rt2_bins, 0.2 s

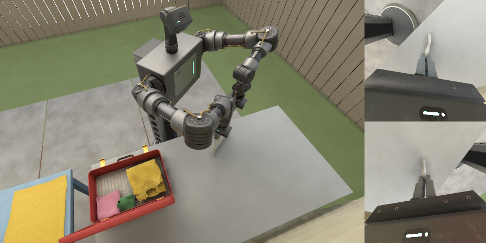R 424 -130 256, -4 1 -100, -100 -4 4, 5. L 415 90 255, -6 1 -100, 100 1 -6, 3. Base. Camera 570 -648 1146, -34 46 -82, 83 56 -3

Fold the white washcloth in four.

0 113 114 138 128 131 111 239 128 114 138 126 131 114 254 128 128 128
